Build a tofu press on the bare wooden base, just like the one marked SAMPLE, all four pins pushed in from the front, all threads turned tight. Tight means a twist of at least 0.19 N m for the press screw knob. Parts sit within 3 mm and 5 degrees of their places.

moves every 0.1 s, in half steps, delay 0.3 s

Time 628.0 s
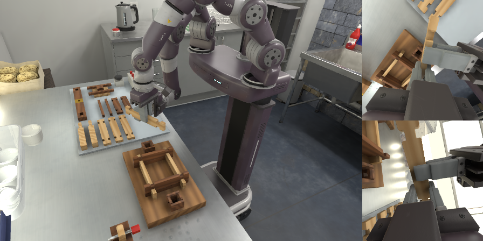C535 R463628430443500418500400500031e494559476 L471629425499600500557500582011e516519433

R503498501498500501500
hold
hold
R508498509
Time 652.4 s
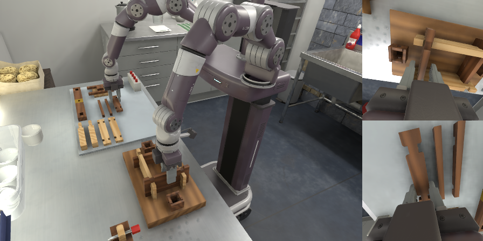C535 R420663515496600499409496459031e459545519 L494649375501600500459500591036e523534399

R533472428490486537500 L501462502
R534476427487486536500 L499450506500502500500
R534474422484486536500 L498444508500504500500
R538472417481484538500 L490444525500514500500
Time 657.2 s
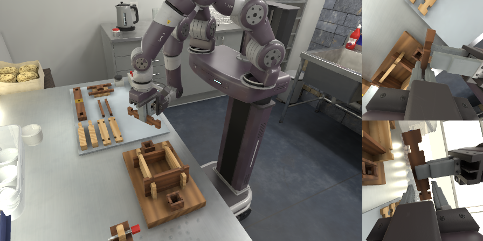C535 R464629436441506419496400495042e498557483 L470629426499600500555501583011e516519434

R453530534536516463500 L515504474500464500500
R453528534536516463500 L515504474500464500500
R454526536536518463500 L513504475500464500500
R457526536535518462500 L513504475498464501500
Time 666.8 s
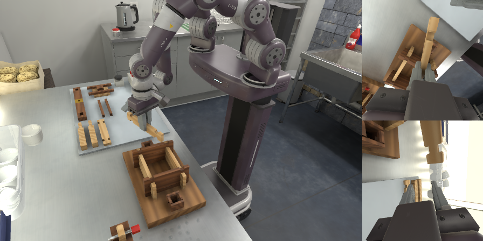C535 R447638445439552440461415466042e488539486 L472629410500600499571501570011e517520425

R449526532533516458500 L506500445500520500500
R449522532531516459500 L506500445498520501500
R452520532528516459500 L508500448498520501500
R456518532526514462500e450514496 L506500454500518500500e502508485
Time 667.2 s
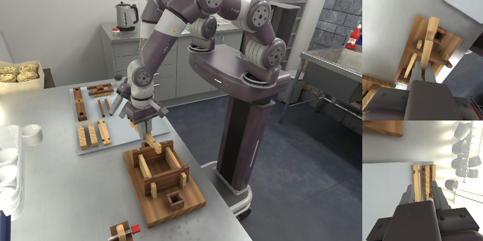C535 R435644451453580462434440455042e482533489 L473629398500600500581500558011e518522418

R458518531524514464500e467510497 L506502456500516500500e500514474
R455520533525514461500 L504512462500514500500
R456526532524514459500 L504522472498512501500
R466546526519512467500 L503528486
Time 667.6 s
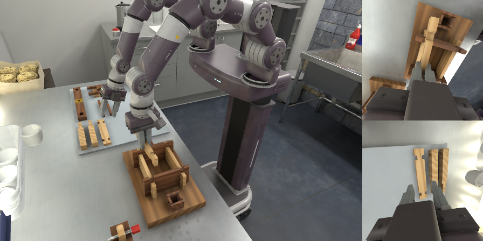C535 R424648457476596484416471454042e472536489 L474630387499600500589501546011e519525412

R480562517513508480500 L502528496
R493558511508504490500 L503522501500500500500
R502542503 L503514501
R506522501 L504508502
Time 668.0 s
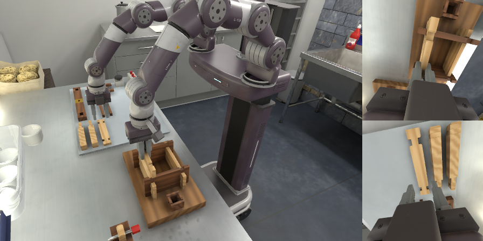C535 R416658462499600499409499460042e462554489 L475636383499600499591501541011e517529409

hold
hold
hold
hold
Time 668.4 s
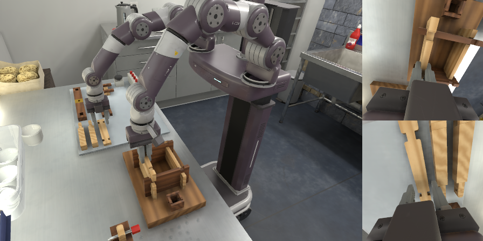C535 R416664462500600501408501460042e461560488 L475638383499600499591501541011e517531408

hold
R503504501498498501500 L501502502500502500500
R503512501 L501508502
R501520502 L501514502
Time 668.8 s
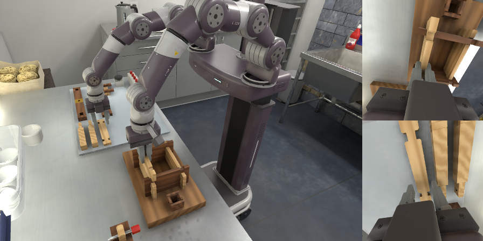C535 R416664462500600501408501460042e462560488 L475638383499600499591501541011e517531408

R500522500 L501516502
R500520500 L503518501
R503514501 L503518501
R503506501 L503514501
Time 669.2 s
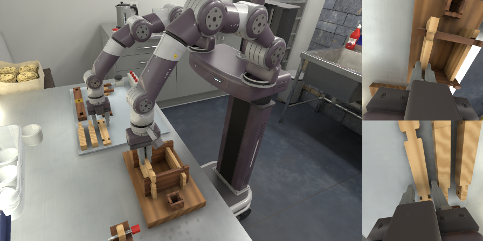C535 R416668462500600500409500459042e461564488 L475642383499600500591501541011e516533408

L501508502
L501504502
hold
L501498502500500500500
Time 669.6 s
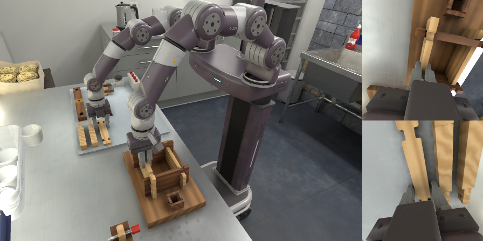C535 R416670462500600500409500459042e461566488 L475645383499600500591501541011e515536407

R503502501500500500460
R503502501500500500460
R500502500498500501469
hold
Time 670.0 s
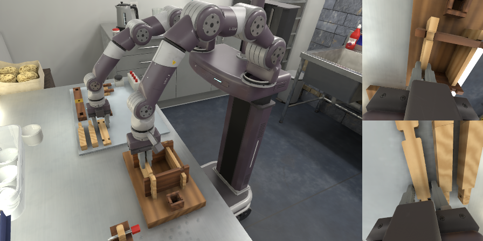C535 R416670462501600500409501459031e461566488 L475645383500600499591501541011e515536408

hold
hold
hold
hold
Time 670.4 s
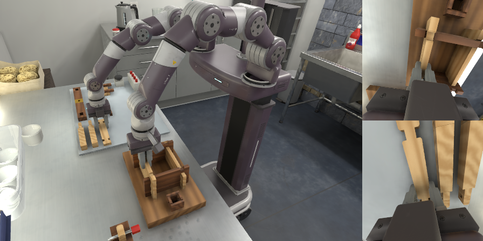C535 R416670462501600500409501459031e461566488 L475645383500600499591501541011e515536408

R501484502 L502498499500500500525
R504464500499500503500
R513444490493496511500
R526436481488492522500 L504496502
